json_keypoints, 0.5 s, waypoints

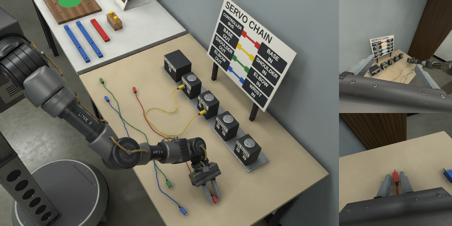R 356 -781 20, -22 -73 -64, -96 28 0, 26. L 401 38 653, 41 -87 -29, -91 -41 -5, 110. Camera -145 -1010 1199, 46 42 -78, 68 -73 0
{"right": {"points": [382.1, -693.2, 97.3, 378.1, -787.8, 20.2, 334.1, -774.9, 20.2]}, "left": {"points": [352.3, 141.5, 687.5, 342.2, 10.9, 649.1, 460.5, 64.4, 656.2]}}

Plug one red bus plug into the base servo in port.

{"right": {"points": [381.5, -692.7, 94.2, 377.9, -787.4, 17.0, 333.9, -774.5, 16.9]}, "left": {"points": [351.5, 141.8, 687.8, 341.4, 11.2, 649.4, 459.7, 64.7, 656.5]}}
